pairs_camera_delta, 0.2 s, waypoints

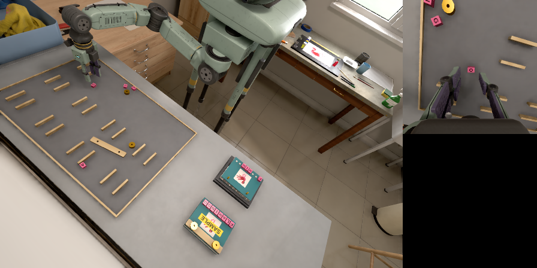R -492 -266 887, -24 54 81, -35 73 -59, 39. Base. Camera 1554, 26 -54 -80

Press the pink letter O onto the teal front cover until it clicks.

position x=-7 y=+8 z=+11 rotation rx=+0.4 ry=-0.7 rz=+0.2 | base forward=+0 left=+0 turn_left=+0.0
